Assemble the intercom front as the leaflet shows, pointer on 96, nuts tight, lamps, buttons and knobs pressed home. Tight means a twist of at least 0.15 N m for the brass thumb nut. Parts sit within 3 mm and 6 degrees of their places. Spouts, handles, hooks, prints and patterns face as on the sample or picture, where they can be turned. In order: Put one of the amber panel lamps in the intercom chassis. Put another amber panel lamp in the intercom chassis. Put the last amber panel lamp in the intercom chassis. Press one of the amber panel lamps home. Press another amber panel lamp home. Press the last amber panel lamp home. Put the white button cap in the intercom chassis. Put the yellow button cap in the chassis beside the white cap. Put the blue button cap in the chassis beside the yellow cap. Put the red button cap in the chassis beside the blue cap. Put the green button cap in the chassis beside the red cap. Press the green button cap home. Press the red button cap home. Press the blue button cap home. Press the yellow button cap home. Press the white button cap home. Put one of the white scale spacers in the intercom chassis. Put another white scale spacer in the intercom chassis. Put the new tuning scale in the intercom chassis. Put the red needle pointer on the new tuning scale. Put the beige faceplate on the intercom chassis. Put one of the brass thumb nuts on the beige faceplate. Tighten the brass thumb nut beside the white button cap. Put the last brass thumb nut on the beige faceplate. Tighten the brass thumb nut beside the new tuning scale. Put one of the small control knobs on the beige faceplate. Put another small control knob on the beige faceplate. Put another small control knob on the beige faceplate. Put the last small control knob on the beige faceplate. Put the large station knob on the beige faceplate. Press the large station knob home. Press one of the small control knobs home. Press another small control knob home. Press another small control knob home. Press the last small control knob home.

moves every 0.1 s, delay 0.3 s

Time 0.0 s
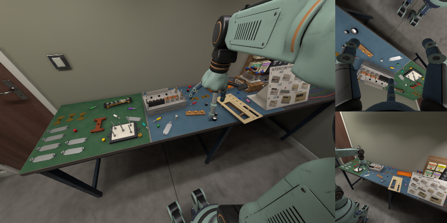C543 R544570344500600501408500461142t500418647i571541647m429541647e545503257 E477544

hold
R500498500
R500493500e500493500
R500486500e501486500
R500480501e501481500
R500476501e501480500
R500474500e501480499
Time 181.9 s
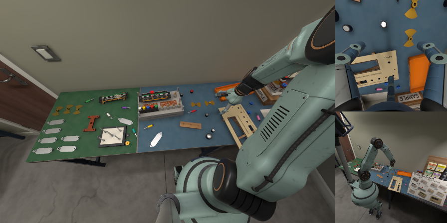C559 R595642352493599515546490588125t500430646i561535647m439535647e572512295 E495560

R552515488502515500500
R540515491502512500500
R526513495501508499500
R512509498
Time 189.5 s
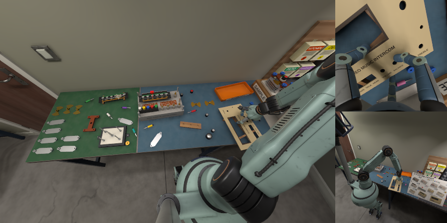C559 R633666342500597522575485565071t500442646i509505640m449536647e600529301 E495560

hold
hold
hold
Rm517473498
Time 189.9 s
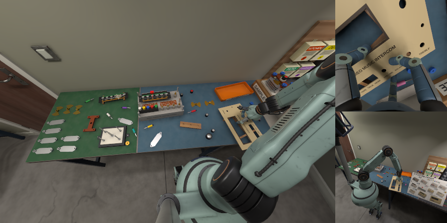C559 R633666342500598522574485565065t500443646i502501637m451538647e600530301 E495560

hold
hold
Rt500520498m517473498
hold
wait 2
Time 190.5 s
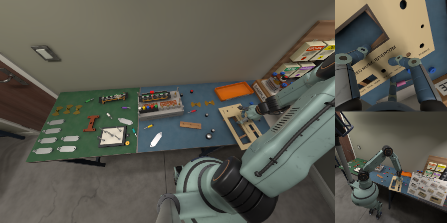C559 R633666342500598522574485565065t500443646i501501637m449537647e600530301 E495560

hold
hold
hold
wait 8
Ri500500501m518472499
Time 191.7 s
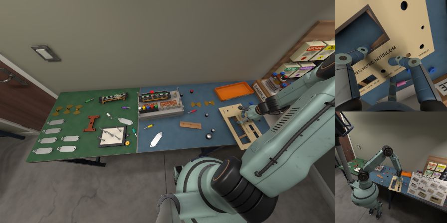C559 R633666342500598522574485565065t500443646i501501638m447536647e600530301 E495560

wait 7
R500499500499500500500
R500499500498500500500
R500498501497500500500
R500496501496500500500
R500494500496500499500
R500493499496500499500t500520499i501503501m519472498
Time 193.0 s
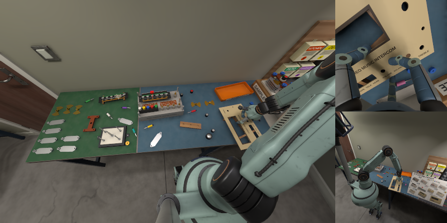C559 R633666342501598521574486565066t500443646i501501638m446536647e600529301 E495560

R500493500i500500499m519473498
R500492500i501502501m519472498
R500493500499500500500i500499500m520474498
R500495500i501502501m519473498
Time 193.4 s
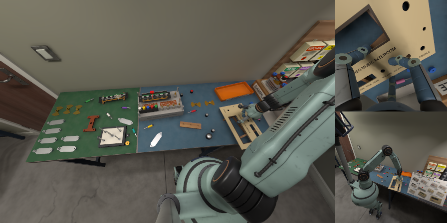C559 R633664343502599516574488566066t500443646i501501638m446535647e598529302 E495560

hold
Ri500499500m520474498
Ri501501501m520473498
hold
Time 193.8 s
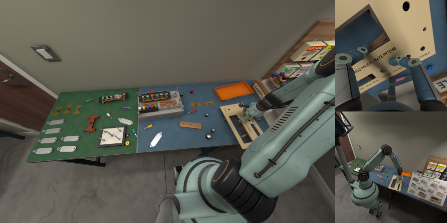C559 R633662343502599515574489566067t500443646i501502638m445535647e597527301 E495560

hold
R500497499i500502500
R499495500499500501500
R497492501499501501500
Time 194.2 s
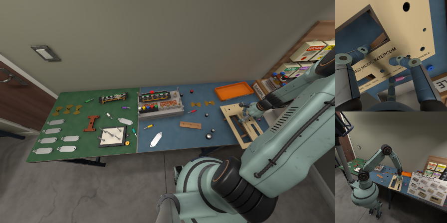C559 R633662343502599515574489566067t500443646i502503638m445534647e597527301 E495560

R494490502500503500500
R490487503500505500500
R485485505499507500500i501500501
R480483507499509500500
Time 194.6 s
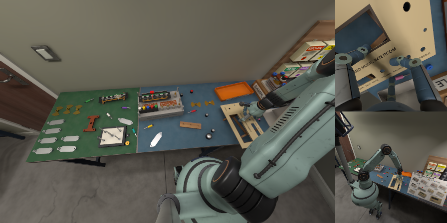C559 R632659343502599514575489565068t500443646i501504638m445534647e596526300 E495560

R476480510500510501500
R472480511500512501500
R469481511499514500500i500501500
R467481512499516500500
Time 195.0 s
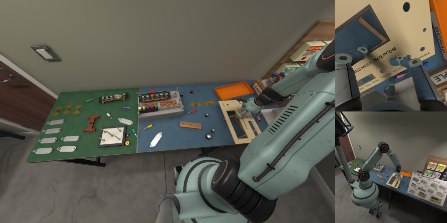C559 R625653346504599514582489556068t500443646i502504638m445534647e590521299 E495560

R466481513500516501500
R466481514500516501500i499502500
R466481513500516500500
R466483513500516500500
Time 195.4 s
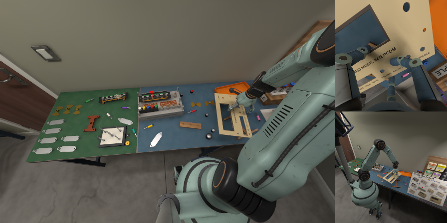C559 R611644351507599513592488537069t500443646i502504638m444534647e579516297 E495560

R465484514500517501500i500495499m522476498
R465487514500517501500i502498501m521474498
R464489514500517501500
R463491514499517501500
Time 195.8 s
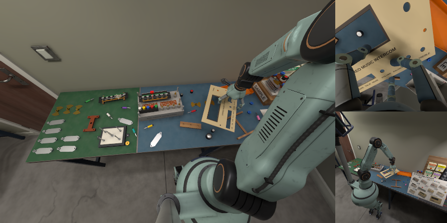C559 R596637357510599511598488513069t500443646i501506638m444534647e569512295 E495560

R464493515500517500500i501502501
R464494514500517500500
R466494513500516501500i499497499m522476499
R469494512500514501500i501500500m521474498
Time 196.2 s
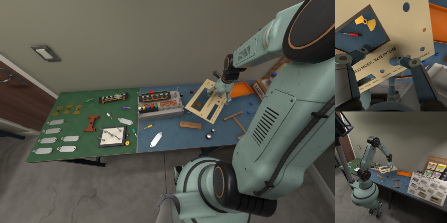C559 R580632363513599508599488488068t500443646i502503639m444534647e561511296 E495560

R473495511500512501500i499497499m522476499
R478495509500510501500i502501501m521474498
R484495506501508500500
R489495504501505500500i501503502
